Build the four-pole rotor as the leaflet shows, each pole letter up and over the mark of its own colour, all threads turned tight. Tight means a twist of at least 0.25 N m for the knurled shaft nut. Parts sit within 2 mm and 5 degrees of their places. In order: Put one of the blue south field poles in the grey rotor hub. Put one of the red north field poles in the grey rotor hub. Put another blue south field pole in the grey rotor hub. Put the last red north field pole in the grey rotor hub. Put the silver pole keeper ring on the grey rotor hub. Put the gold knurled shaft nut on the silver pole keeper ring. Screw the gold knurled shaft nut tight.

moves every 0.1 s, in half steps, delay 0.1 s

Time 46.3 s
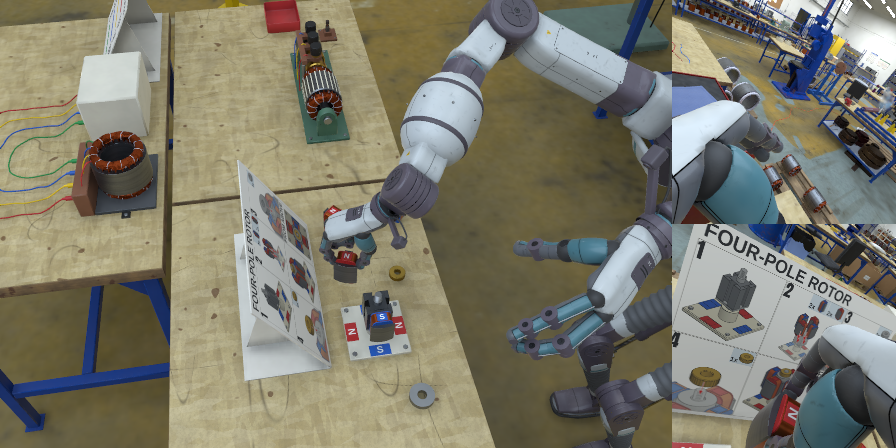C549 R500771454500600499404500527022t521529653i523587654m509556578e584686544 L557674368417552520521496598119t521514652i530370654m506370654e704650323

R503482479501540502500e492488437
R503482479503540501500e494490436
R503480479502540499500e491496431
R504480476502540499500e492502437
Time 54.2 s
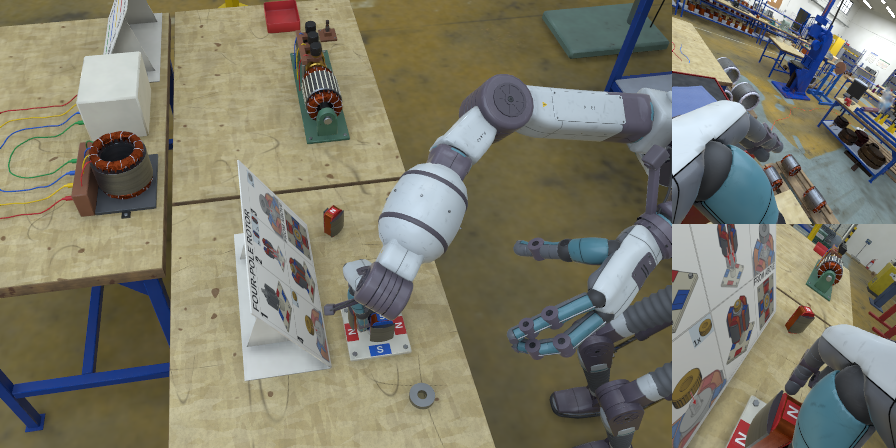C549 R507789436501600500484500599049t522511653i522605655m509554593e576705498 L557674368417552520522496598119t521514652i530370654m506370654e704650322

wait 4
R500502500
R498504501
hold
hold
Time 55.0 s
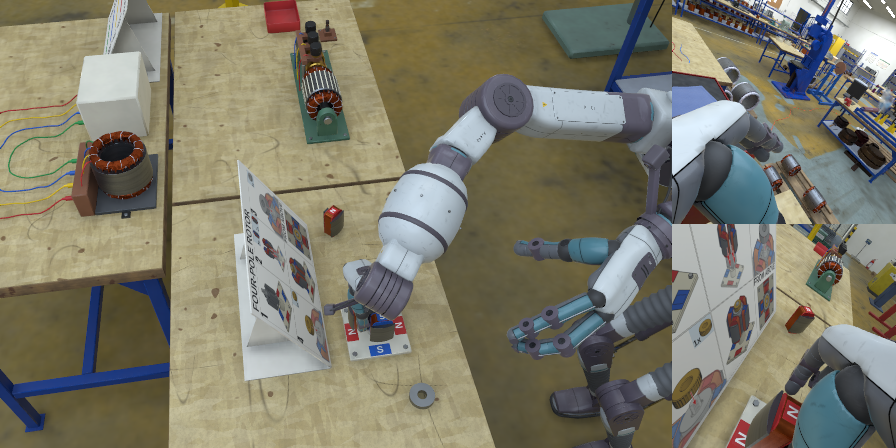C549 R507789436501600500484500599049t522511653i522605655m509554593e576705498 L557674368417552520522496598119t521514652i530370654m506370654e704650322

hold
R500474500
R501448502
R504422513499496503500e511446523
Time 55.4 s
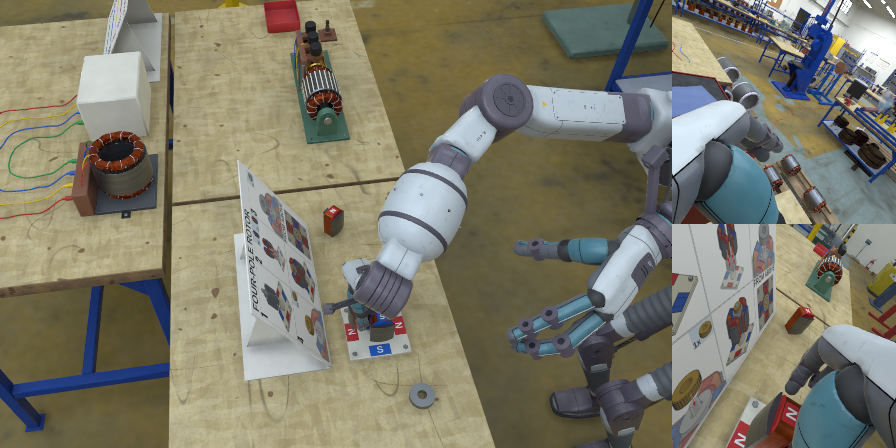C549 R506786436501600500484500599049t522511653i522605655m509554593e576705498 L557674368417552520521496598119t521514652i530370654m506370654e704650322

R513422531499492507500e515432548
R525442566498484514500e516426597
R535478594495478518500e518438638
R542502613494472519500e522452660
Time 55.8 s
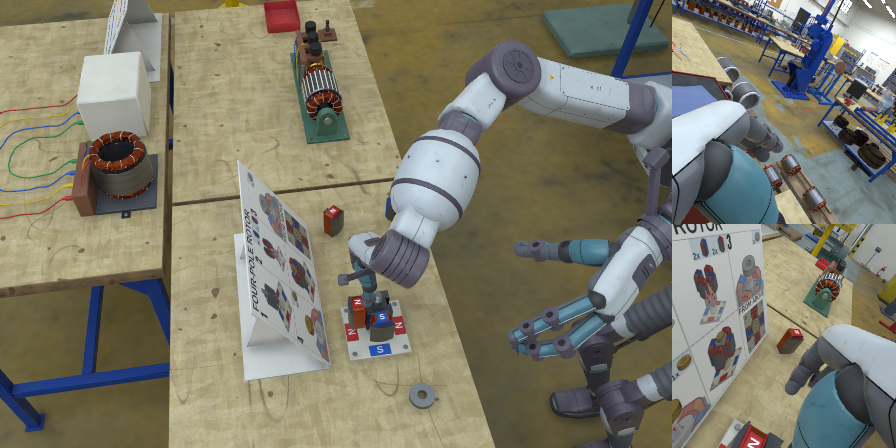C549 R510773444494600499477500597049t522511653i521605655m509554593e578692508 L557674367417551520522496598119t521514652i530370654m506370654e704650322

R541510616492472520500e531462660
R542510613492472520500e539474659
R543510611489472519500e547484657
R542510609489472519500e555496660
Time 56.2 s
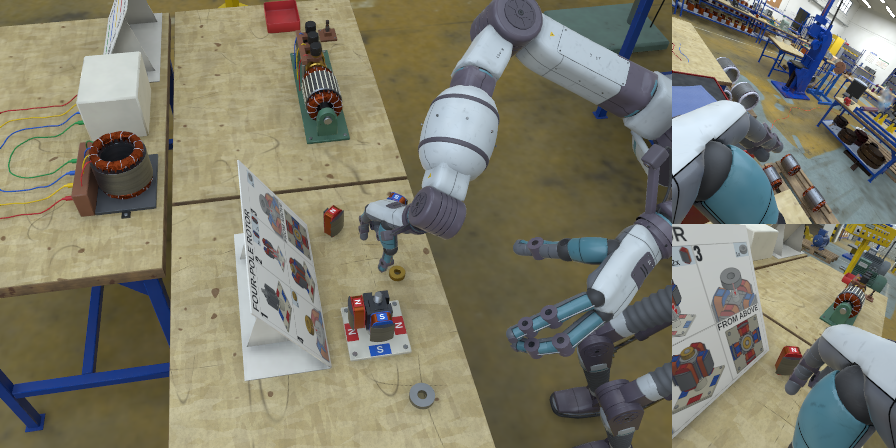C549 R517775467480598491458500591049t522511653i521605655m509554593e584684540 L557674368417551521522496598119t521514652i530370654m506370654e704650322

R541510611489474519500e564506660
R542514613486474518500e576518661
R541512611486472516500e589532666
R539512608486472516500e599548663
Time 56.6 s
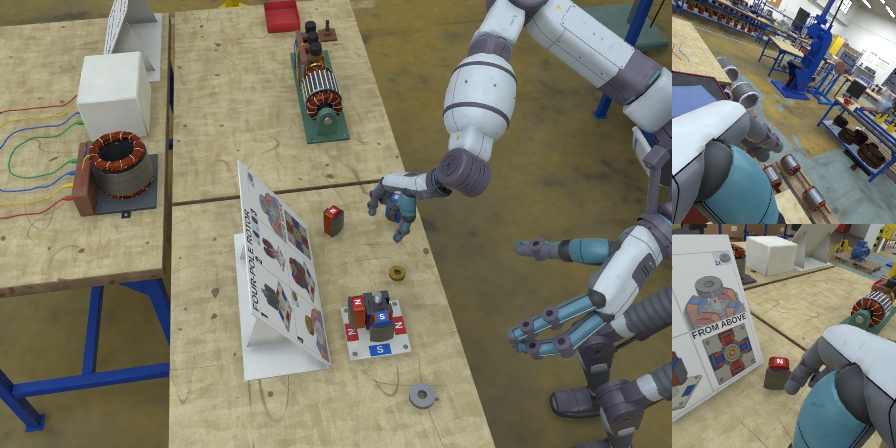C549 R524777489470593478442500581049t522511653i521605655m509554593e597685571 L557674368417551521522496598119t521514652i530370654m506370654e704650322

R537512604486474516500e609562656
R535510599485476514500e618566643
R532510593484478512500e623568625
R530510590484478512500e631574614
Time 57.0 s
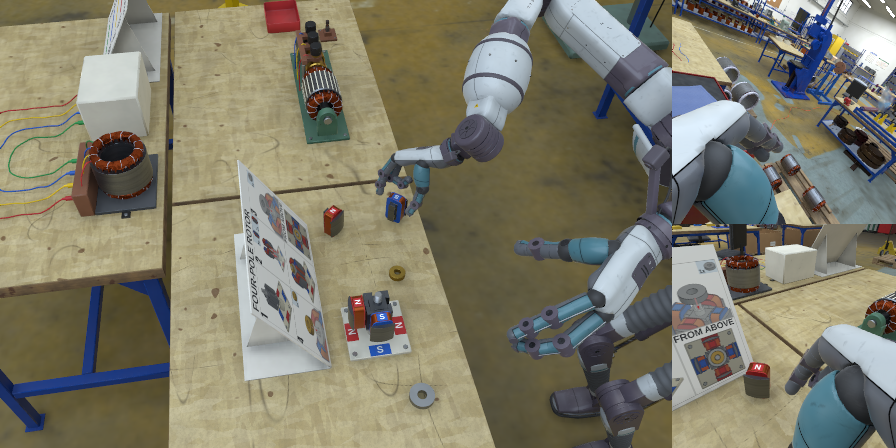C549 R531778509466587464428500569049t522511653i521605655m509554593e618695602 L557674368417551521522496598119t521514652i530370654m506370654e704650322

R529512588484478512500e637590603
R528518584486478511500
R520534568486482509500e613608568
R511546546490488507500e576590543
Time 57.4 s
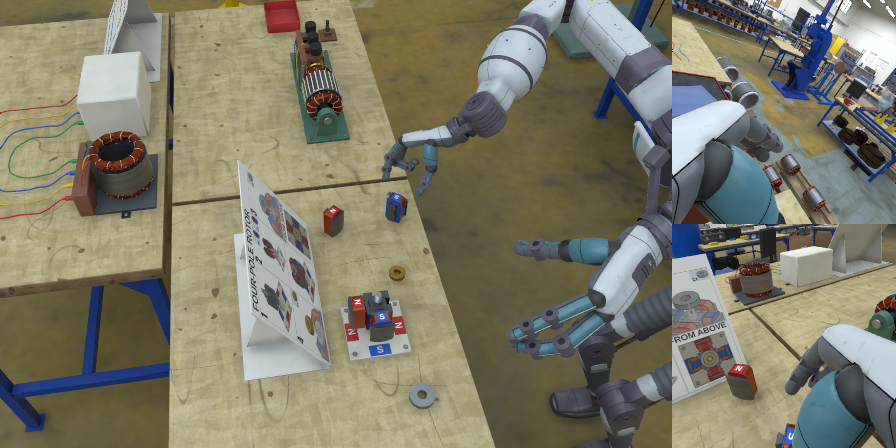C549 R537781525465580451418500558049t522511653i521605655m509554593e645712623 L557674368417551521522496598119t521514652i530370654m506370654e704650322

R502550521493494503500e533558517
R495542504496496502500e507532505
R496524497
hold
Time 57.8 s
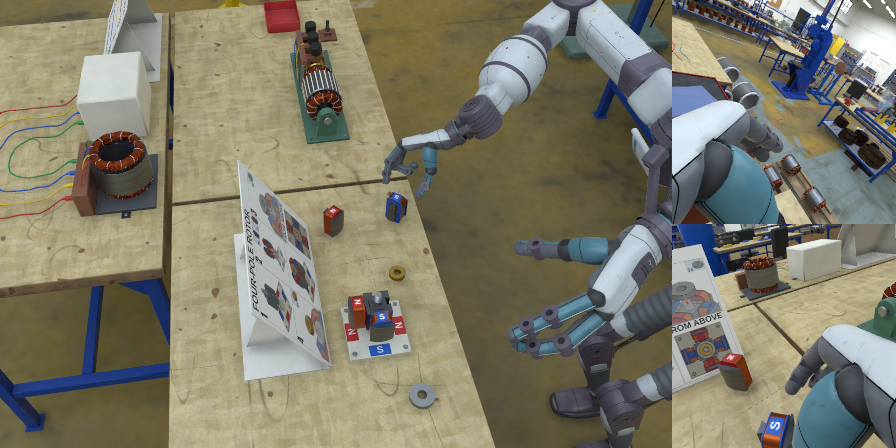C549 R538790529466577446415500553049t522511653i521605655m509554593e654725629 L557674368417552520522496598119t521514652i530370654m506370654e704650322

hold
hold
R498502501t500501500
R495514498t500505500i500496500
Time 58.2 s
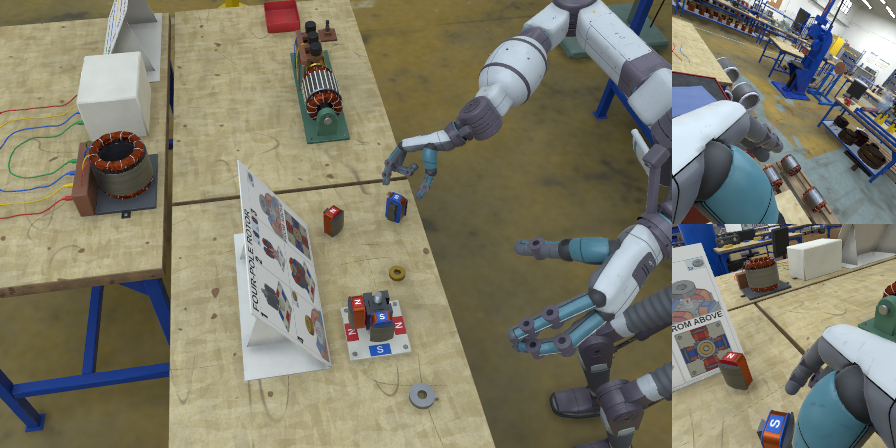C549 R538790529466577446415500553049t522511653i521605655m509554593e654726629 L557674368417551520522496598119t521514652i530370654m506370654e704650323

R490526498t500508500i500493500e486510498
R489536496t500510500i500490500e482518495
R490538494500502500500t499511500i500490500e481520494 Le500502500
R492534493t500510500i501489500
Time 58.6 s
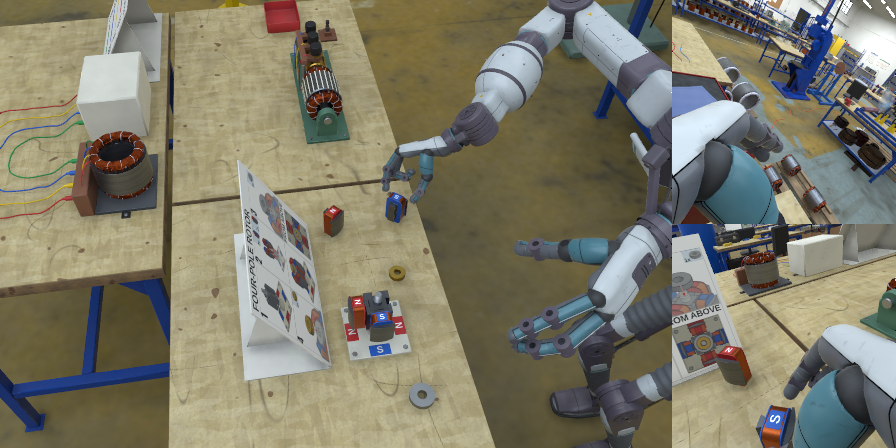C549 R536796529466577446415500553035t522520653i521596655m509554593e652727628 L557674368417552520521496598119t521514652i530370654m506370654e704650323

R495528494t500509500i501489500
R497522495t500509500i500495500
R498514496t500502499i501495499
R499508498t500512497i502484496m500500497
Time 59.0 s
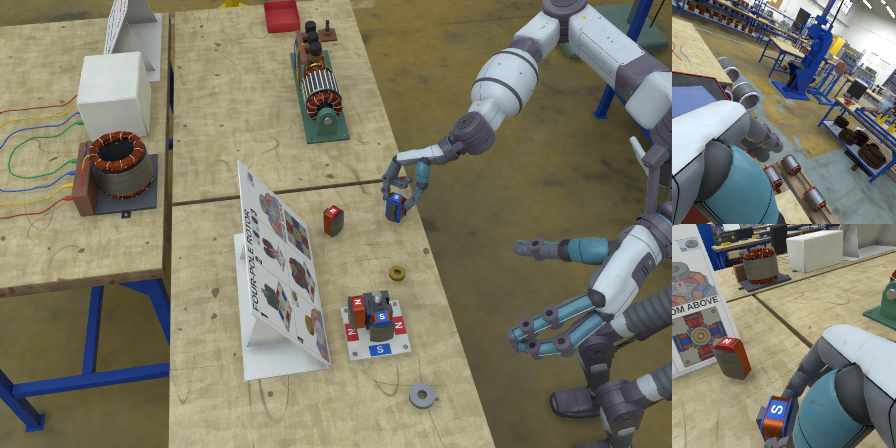C549 R535801527466577447416500554023t522528654i522589655m509554593e648729627 L557674368417552520521496598119t521514652i530370654m506370654e704650323

Rt501522494i504474493m500499496
Rt501525493i504473492m500499496
Rt502527493i505471492m500500496
Rm500500496
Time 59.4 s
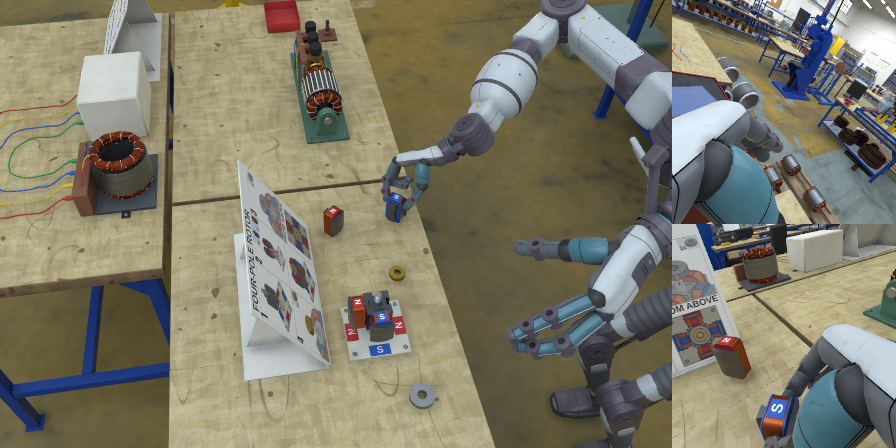C549 R535801527466577447416500554021t522529653i522587654m509554589e648729627 L557674368417552520522496598119t521514652i530370654m506370654e704650323

Rm500500496
Ri504471491m500500496
hold
Rm500500496
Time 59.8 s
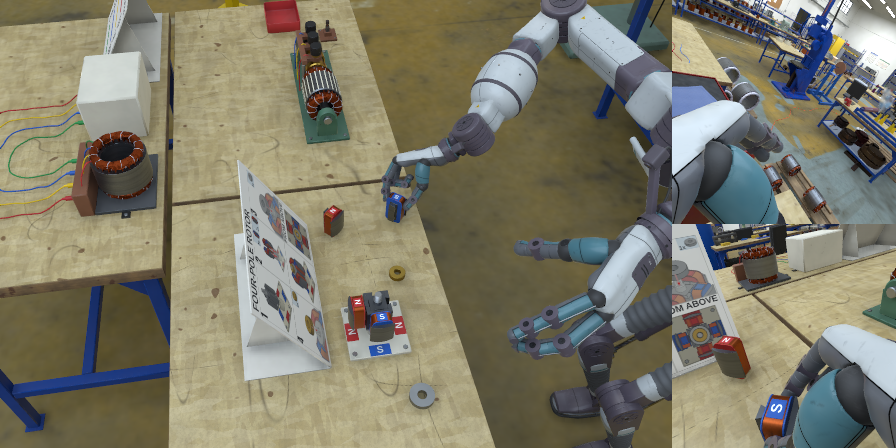C549 R535801527466577447416500554021t522529653i523587655m509554583e648729627 L557674368417552520522496598119t521514652i530370654m506370654e704650323

hold
hold
R502474499m500502498
R500446496
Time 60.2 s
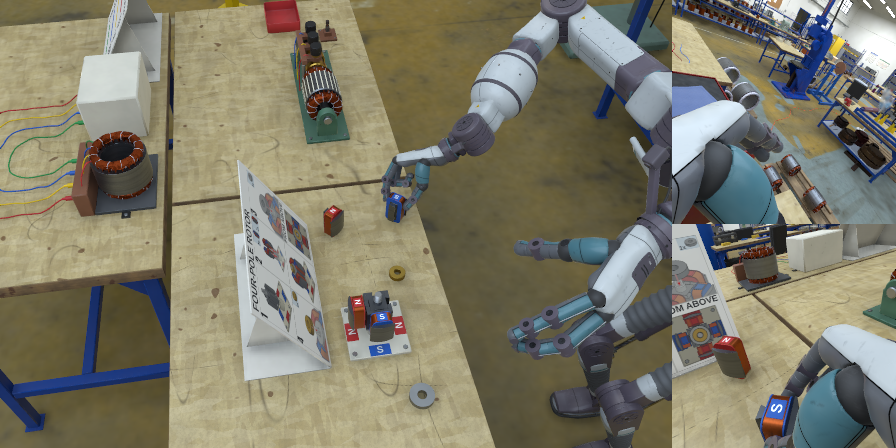C549 R535801527466577447416500554021t522529653i523587655m509554580e648729627 L557674368417552520522496598119t521514652i530370654m506370654e704650323

R495412485501496502500
R491400469500490500500e496470495
R482406440500482500500e469458486
R474430415500474500500e442456472
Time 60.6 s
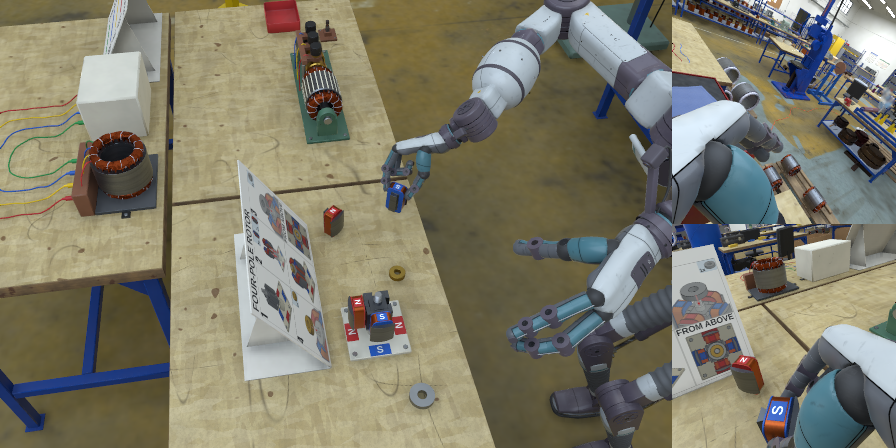C549 R534788525467577446414500552022t519529653i523587655m509556579e649727627 L557674368417552520522496598119t521514652i530370654m506370654e704650323

R469452395500470500500t506527492e423456460
R467460391500468500500e420456454
R467460391498468501500e419458448
R470460392498470501500e422458445
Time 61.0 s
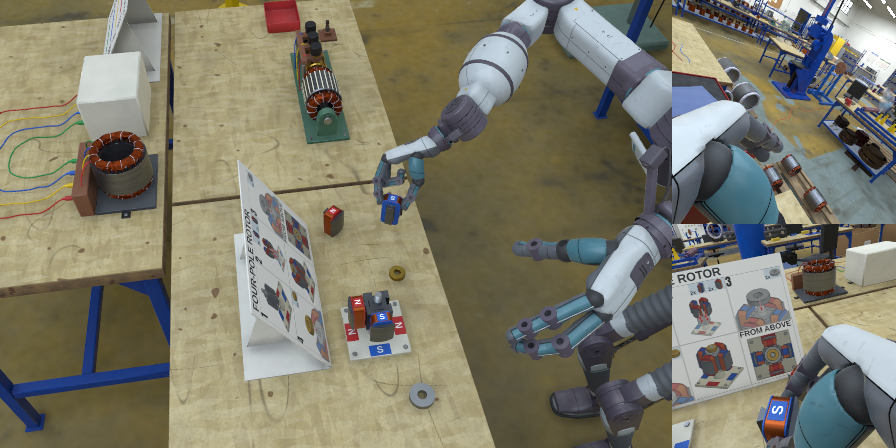C549 R528777502481578440405501532022t520529653i523587655m509556579e634718619 L556674368417552520521496598119t521514652i530370654m506370654e704650323

R470460392498470501500e420458436
R470462392500470500500t506527493e422456431
R467460391498468501500e427452427
R468464393498468501500e428456421
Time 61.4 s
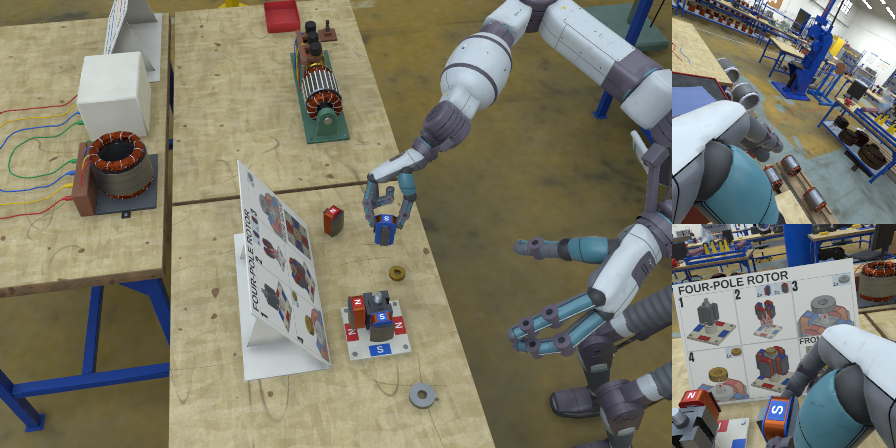C549 R523770483492578438401501514022t520529653i523587655m509556579e618709607 L557674368417552520521497598119t521514652i530370654m506370654e704650323

R469464399498472501500e436460424
R472468407498474501500t506527493i504472492e442466426
R479486421498480501500e452480437
R485504436498484501500e457500448
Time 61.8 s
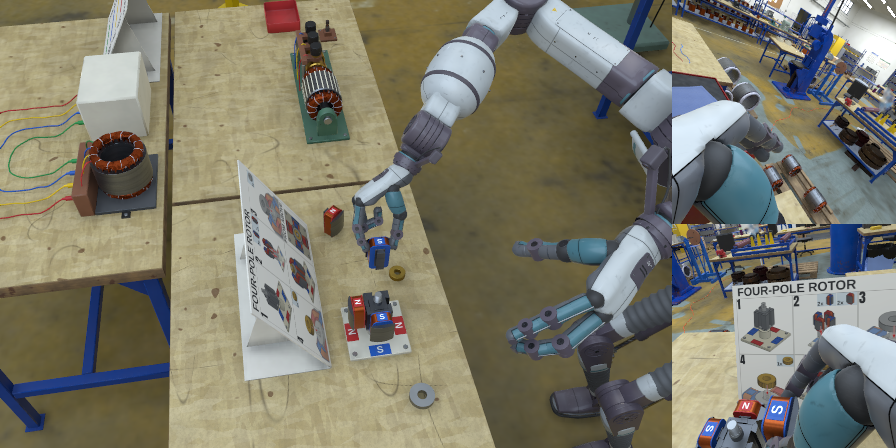C549 R517764460507578437400501491022t521529653i523586655m509556579e605700592 L557674368417552520521496598119t521514652i530370654m506370654e704650323

R492522457t506526493i504473492e470508466
R497526475498496501500
R502516490t505525494i504475493
hold
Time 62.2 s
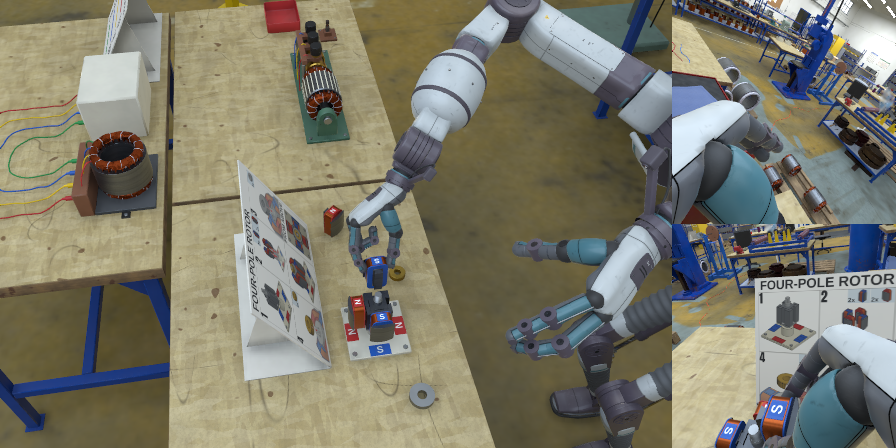C549 R516769451510578438401501485022t522528653i522586655m509556579e598701584 L556674368417552520521496598119t521514652i530370654m506370654e704650323

hold
R501494502
Rt504524494
R498500501
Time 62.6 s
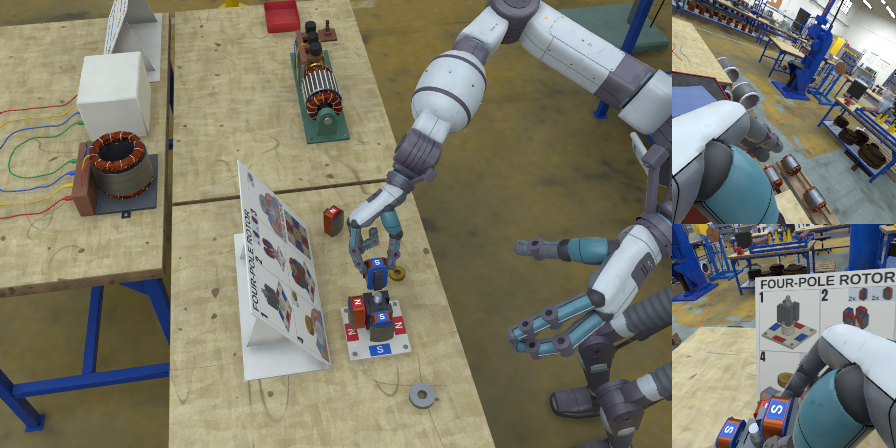C549 R516769451510577437401501485022t522528653i522586655m509556579e598701583 L557674368417552520521496598119t521514652i530370654m506370654e704650323

R495504503498502501500
R495508503496502502500
R496506502
R501504502
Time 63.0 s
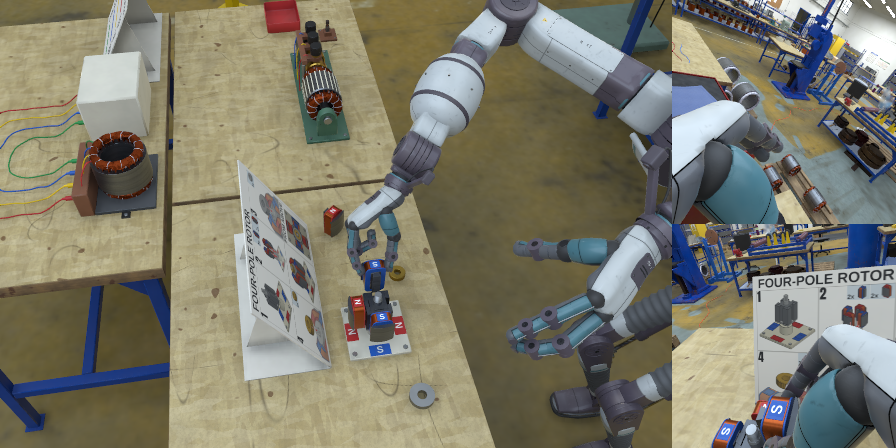C549 R514771451509577436401500486022t522528653i522586655m509556579e597703583 L557674368417552520522496598119t521514652i530370654m506370654e704650323

R503504501
R503506501
R501506502
R501506502
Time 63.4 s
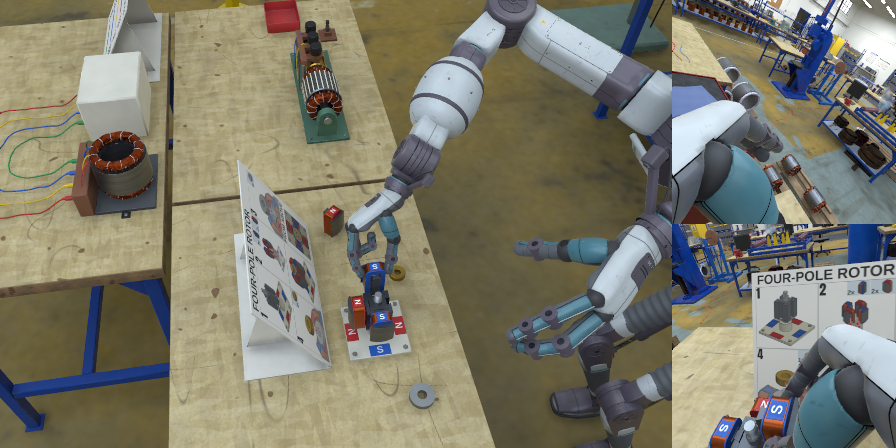C549 R515773451509577436401500486022t522528653i522586655m509556579e597704584 L557674368417552520521496598119t521514652i530370654m506370654e704650323

R501506502
R501504502
R500502500
hold
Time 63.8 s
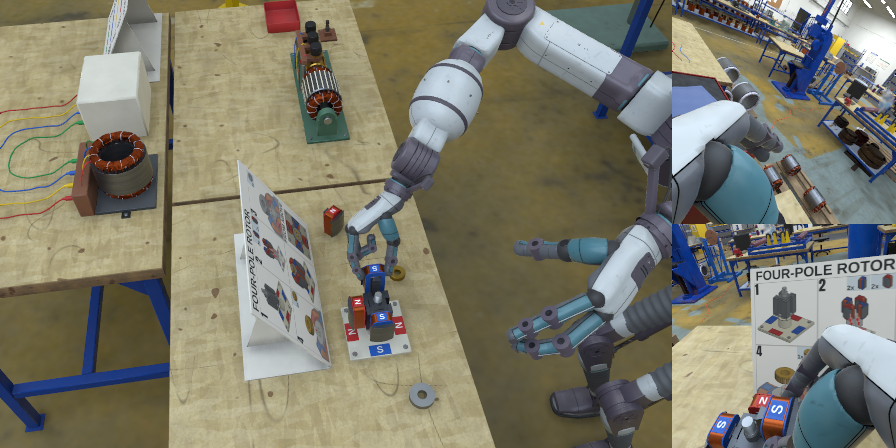C549 R515775451509576436401500486023t522528653i523586655m509556579e597706584 L557674368417552520522496598119t521514652i530370654m506370654e704650323

hold
R501494502
R501496502
R501506502e498498496
R501518502
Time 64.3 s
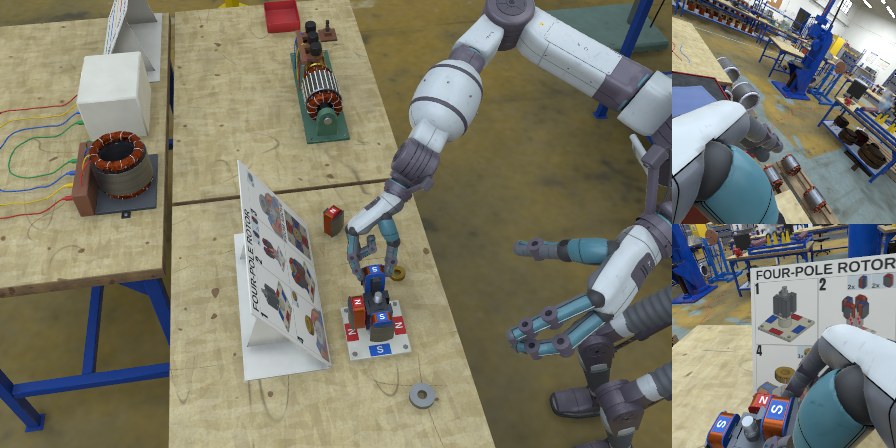C549 R515776451509577436401500486023t522528653i523586655m509556579e597706584 L557674368417552520522496598119t521514652i530370654m506370654e704650323

R501530502
R501538502
R501536502
R501532502e495520498
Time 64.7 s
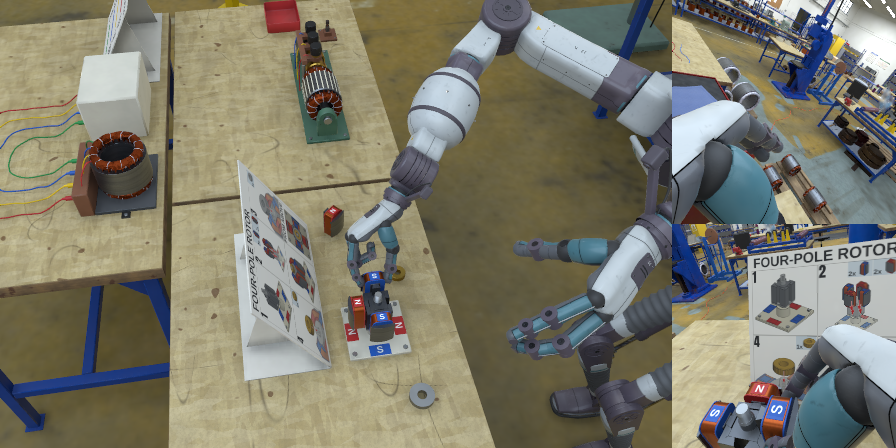C549 R515783451509577436401500486023t522528653i523586655m509556579e595709583 L557674368417552520521496598119t521514652i530370654m506370654e704650323

R500522500e494516496
R500516500e496512497 Le499498498
R500504500e496508497
R502508504e500508500
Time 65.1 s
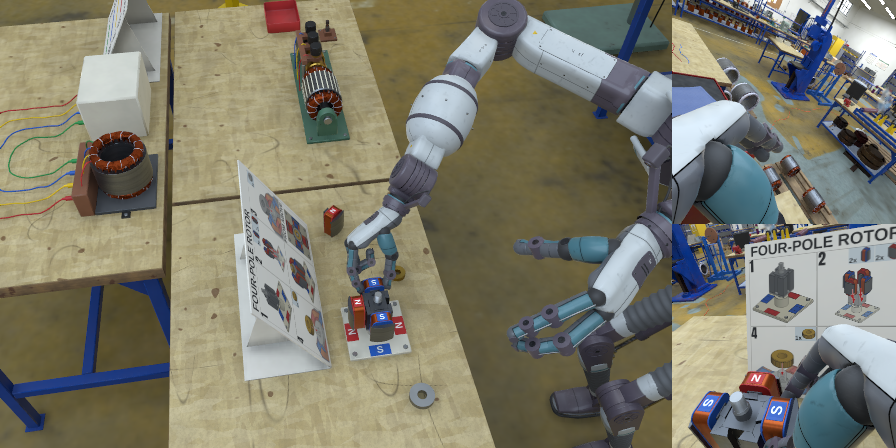C549 R514788451509576436401500486023t522528653i523586655m509556579e594713583 L557674368417551520522497598119t521514652i530370654m506370654e704649322

Ri503477493e500502500 Le501502502
hold
Rt504526493i503476493
hold
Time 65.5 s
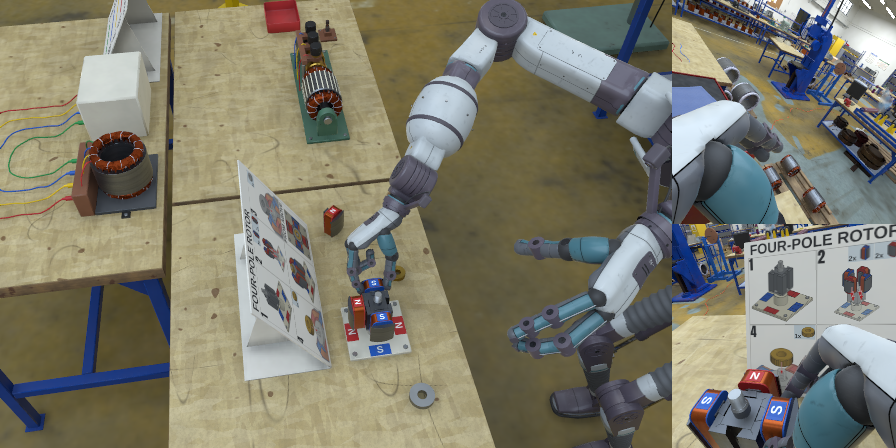C549 R514788451509577436401500486023t522528653i522586655m509556579e594714583 L557674368417551520521496598119t521514652i530370654m506370654e704650322

Rt505527493i504475493
R502502499t502514497i502487497
Rt499500500i500499500
Rt500499500i500501500
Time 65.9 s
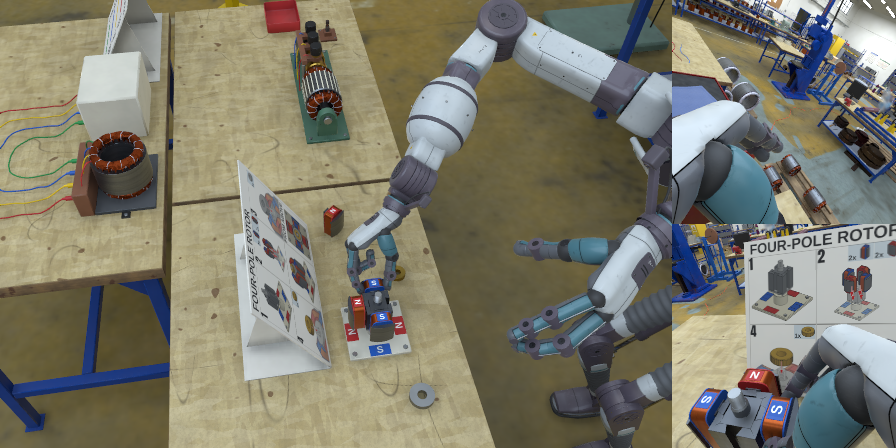C549 R515788451509576436401499486023t522527653i522586655m509556579e594714583 L557674368417552520522496598119t521514652i530370654m506370654e704650322

hold
Rt500499500i500500499
Ri500501500
Rt500495500i499504500m500500501
R500500500t500493500i499509500m500499506
Rt500491500i499511500m500498509
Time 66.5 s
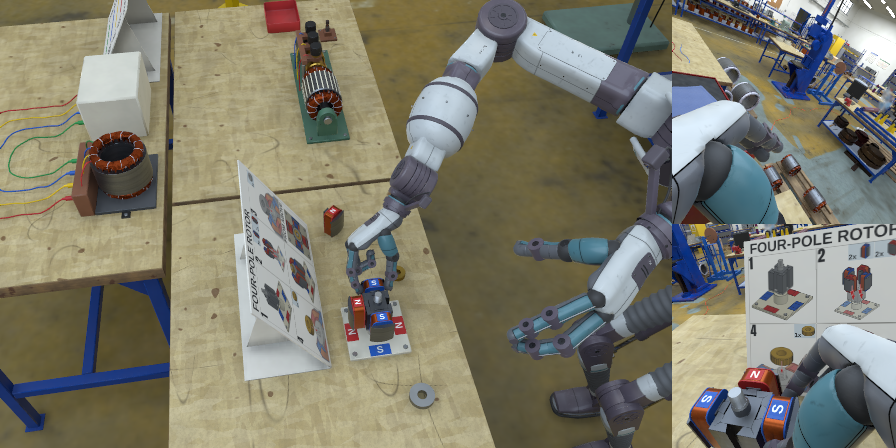C549 R515789451509576436401500486028t522524653i522590655m509556579e594714583 L557674368417552520521496598119t521514652i530370654m506370654e704650322

Rt500490500i500511500m500498509
Rt500492500i500508500m500500507
Rm500501505
hold
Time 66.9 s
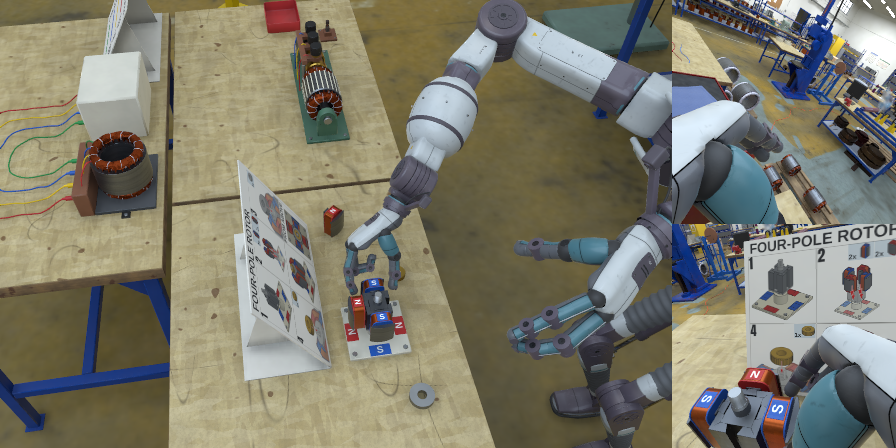C549 R515789451509576436401500486045t522513653i521603655m509554589e594714583 L557674368417552520521496598119t521514652i530370654m506370654e704650322

hold
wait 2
R500498500
hold
hold
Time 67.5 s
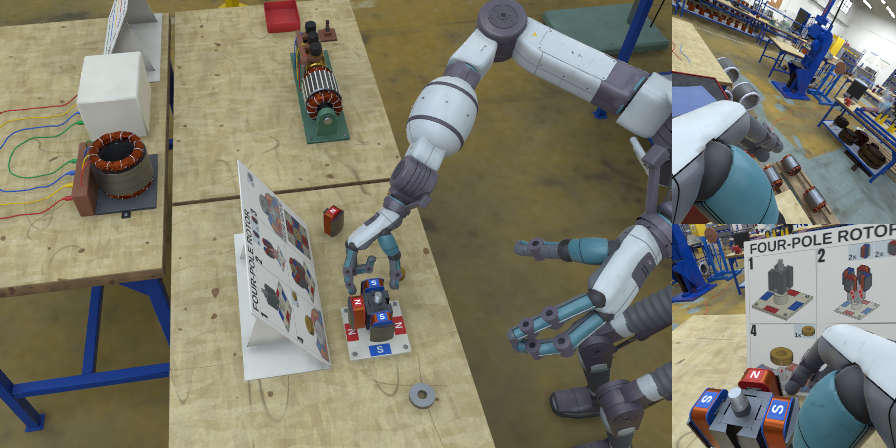C549 R515788451509576436401500486048t522511653i521605655m509555592e594714583 L557674368417552520522496598119t521514652i530370654m506370654e704650322

hold
R499476507
R496452515e514458506
R492424530503498501500e522438509
R491420540507494501500
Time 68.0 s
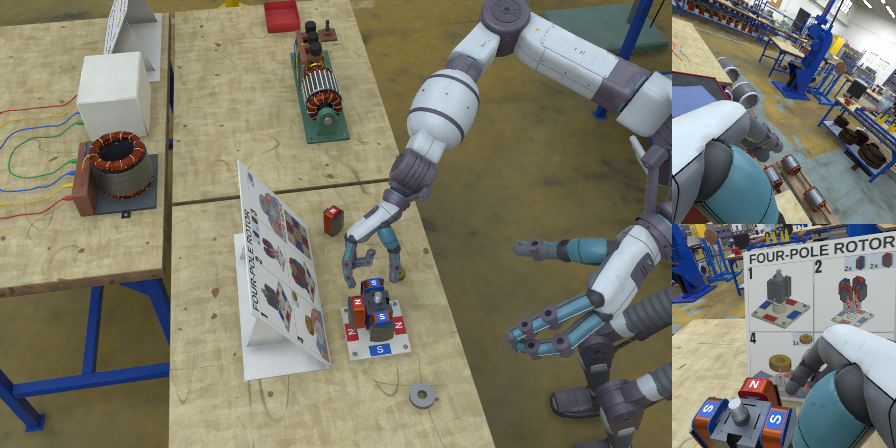C549 R514782453509576436401500486048t522511653i521605655m509555592e596711584 L557674368417552520522496598119t521514652i530370654m506370654e704650322

R481438553514486502500
R478472560519478502500e516510523
R472496567522474505500e509544527
R471506572525470506500e503546521
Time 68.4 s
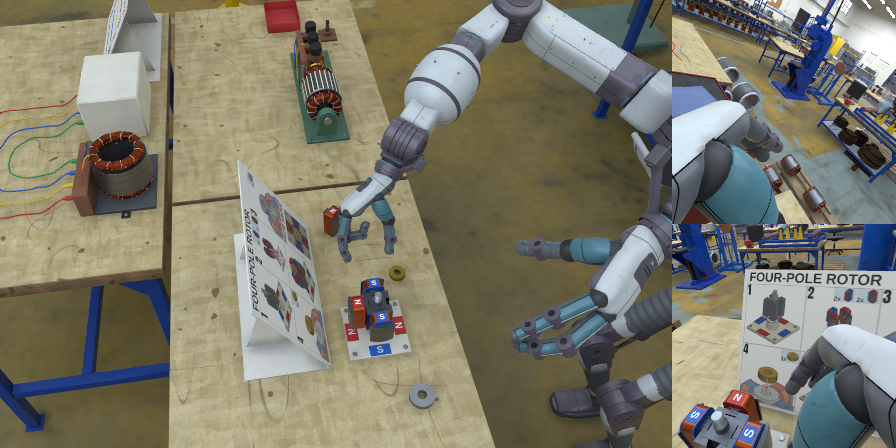C549 R512772462512582443402499478049t522511653i521605655m509555592e600703587 L557674368417551520522496598119t521514652i530370654m506370654e704650322

R469506573524470508500e501528511
R472506571525470510500
R474506570523470511500
R471506569524470513500
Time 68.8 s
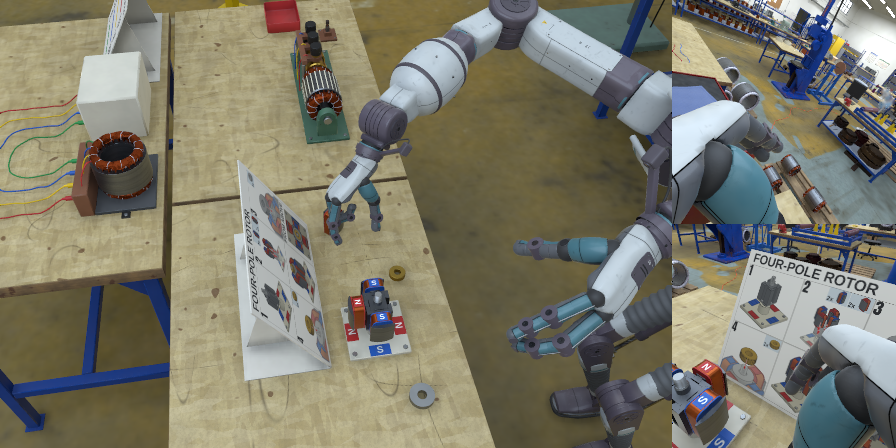C549 R505774480517591463410499457049t522511653i521605655m509555592e601710591 L557674368417551520522496598119t521514652i530370654m506370654e704650322

R471508572524470513500
R472510571523470515500e502506504
R473508573521470516500
R475508572521472516500
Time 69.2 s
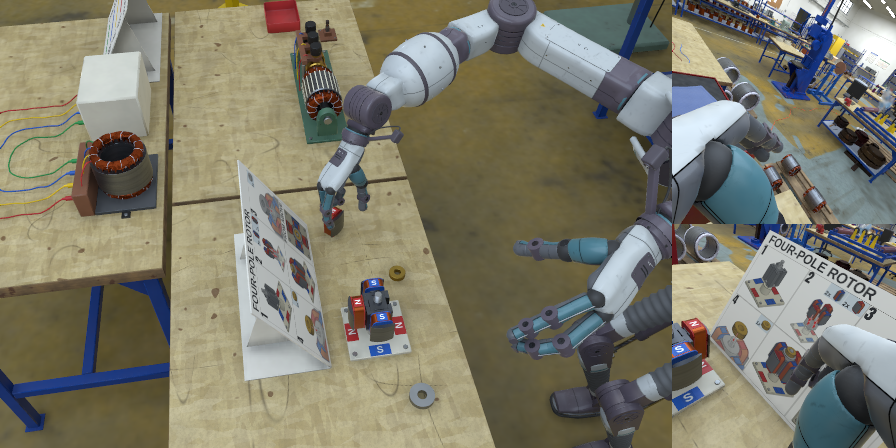C549 R500776493515597479419500441049t522511653i521605655m509555592e601714592 L557674368417552520522496598119t521514652i530370654m506370654e704650322

R476512569521472516500
R476514565517474516500e506510508
R481526553513478514500
R486542540510484511500
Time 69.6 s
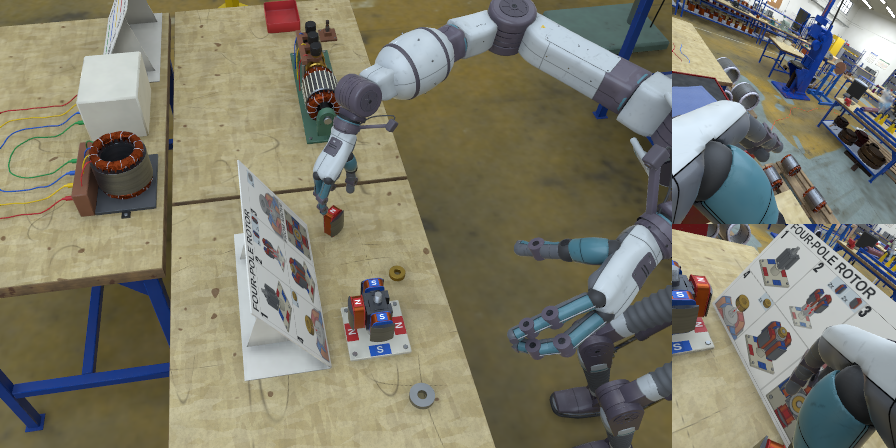C549 R495779509504600495433499425049t522511653i521605655m509555592e602716594 L557674368417552520522496598119t521514652i530370654m506370654e704650322

R492548524508490507500
R495546513
R499528503
R500514500
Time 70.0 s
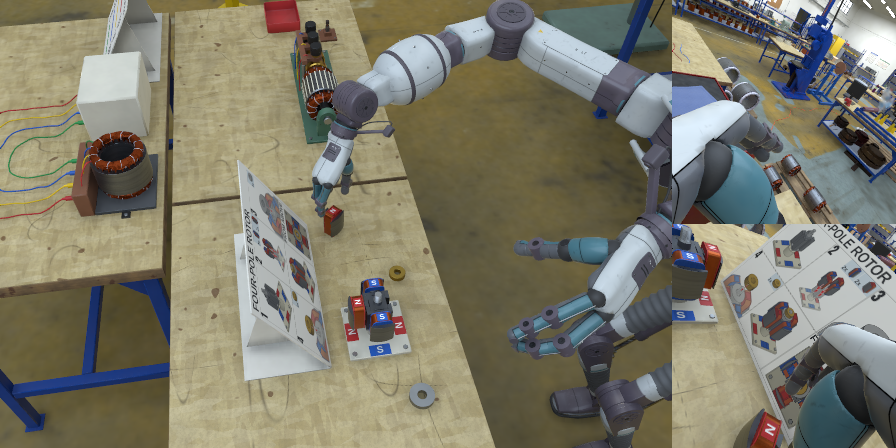C549 R493787514500600500438500422049t522511653i521605655m509555592e602721595 L557674368417552520522496598119t521514652i530370654m506370654e704651322

hold
hold
R500514500t499502500i500499500
R500530500t499505500i500496500e496506497
R500544500t500509500i500492500e496510497
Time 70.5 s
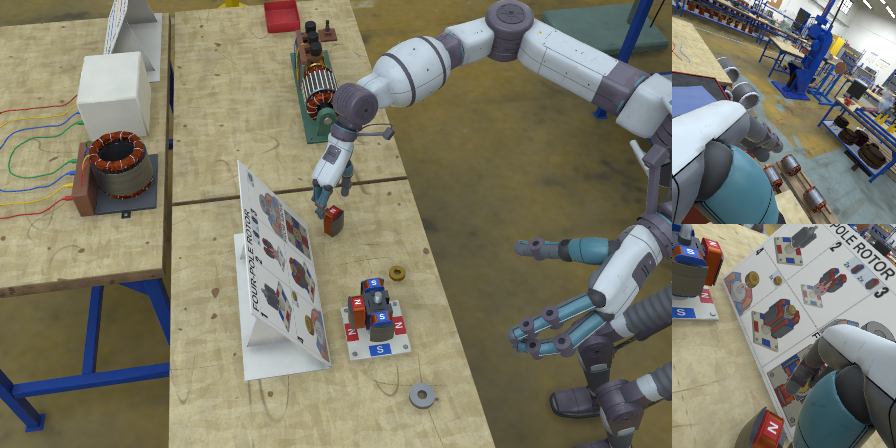C549 R493789514500600500438500422048t522511653i521605655m509555592e602722595 L557674368417551520522496598119t521514652i530370654m506370654e704650323

R499542498t500510500i500490500
R502542499t500511500i501490500
R499530498t500510500i501490500
R500520500t500509500i501489500
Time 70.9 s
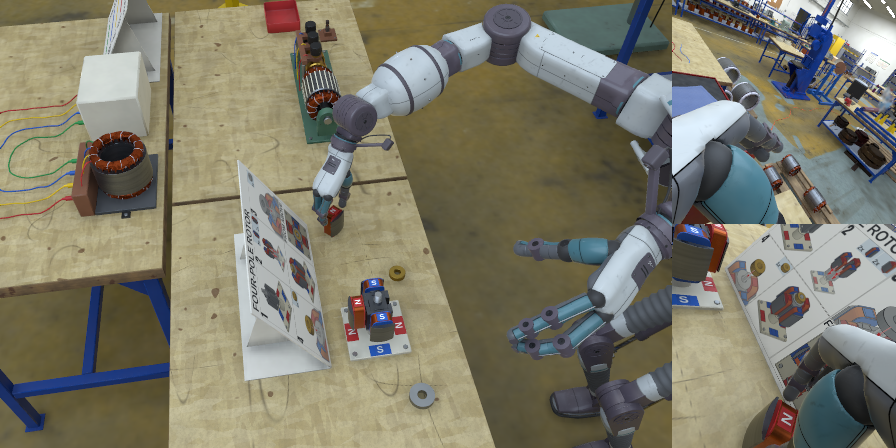C549 R493797513500600500438500422032t521522653i521594655m509555592e601725594 L557674368417552520521496598119t521514652i530370654m506370654e704650322

R502516499t500508500i500495500
Rt501503499i501496499
Rt502513496i502485496m500500497
Rt503524493i504475493m500499496
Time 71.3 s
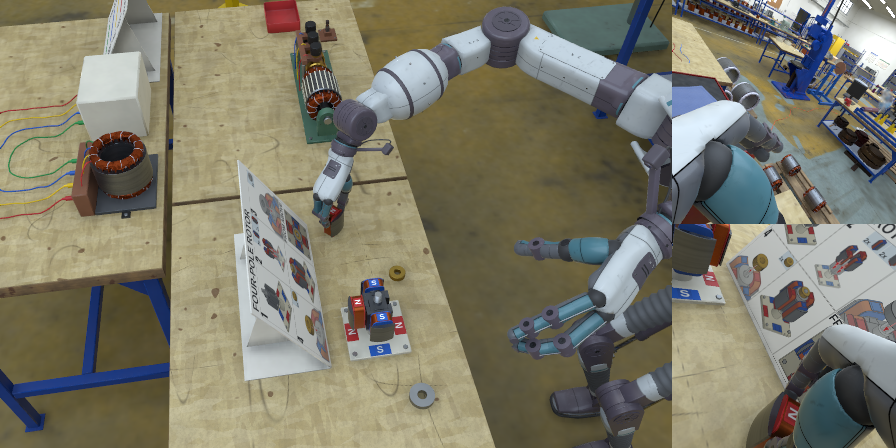C549 R493800513500600500438500422024t521528654i522588655m509555592e601726594 L557674368417551520522496598119t521514652i530370654m506370654e704650322

Rt503527492i504472492m500500496
R500500500t503528492i505472492m500500496
Rm500500496
Rm500500496
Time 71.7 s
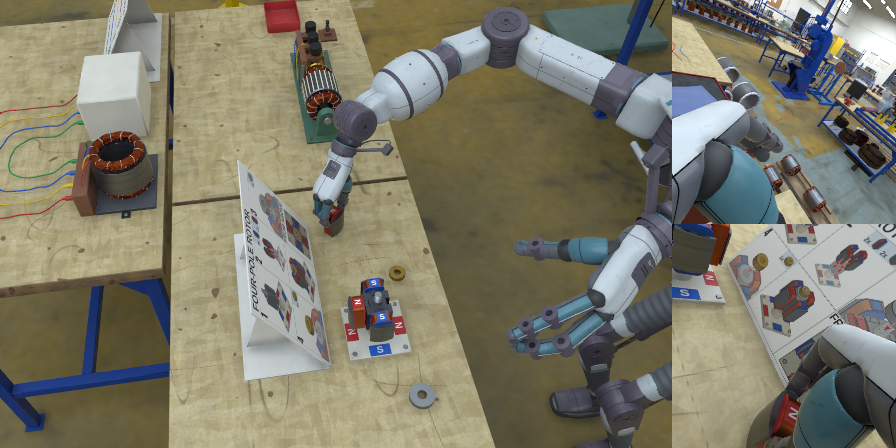C549 R493801513500600500438500422022t521529653i522587654m509555587e601726594 L557674368417552520522496598119t521514652i530370654m506370654e704650322

Rm500500496
hold
Ri503472492m500500496
hold
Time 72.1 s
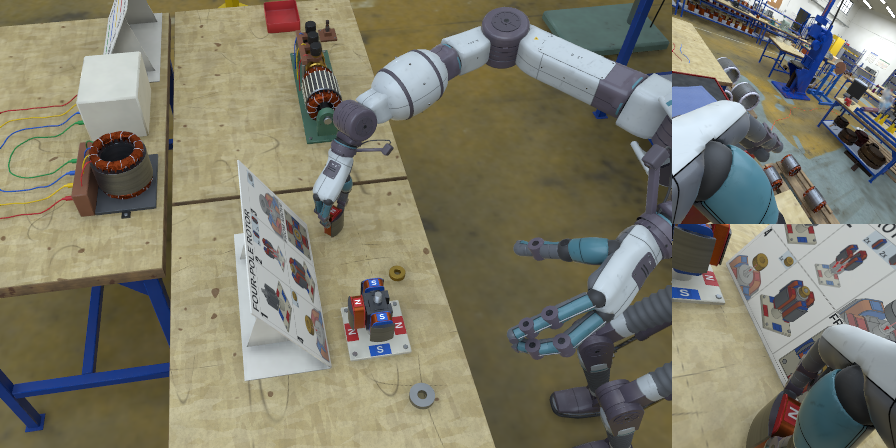C549 R493801513500600500438500422021t521529653i524586654m509555582e601726594 L557674368417552520522496598119t521514652i530370654m506370654e704650322

R500486500
R500460500m500501499e503478501
R497424499e505464502
R499390498e505456502
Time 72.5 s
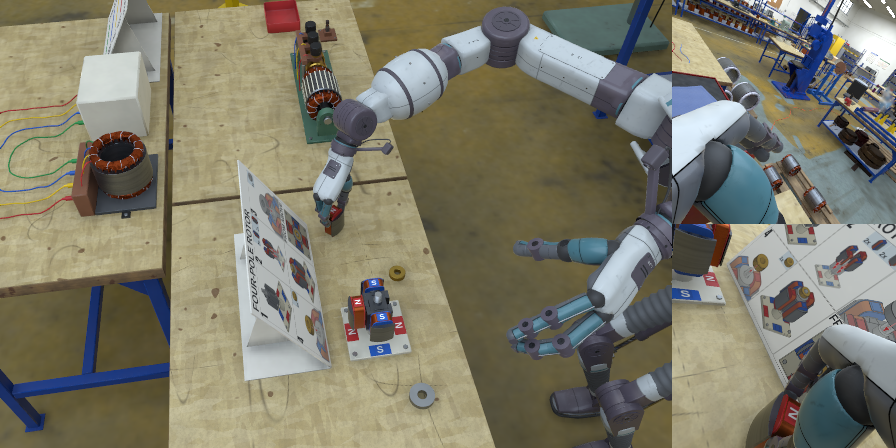C549 R493799514501600500438501422022t521529653i523586655m509555579e602725594 L556674368417552520521496598119t521514652i530370654m506370654e704650322

R509378487500496500500e506456499
R517378467500488500500e501458493
R533406440500480500500t504527493i504473492e493468486
R543440415500472500500e484474477
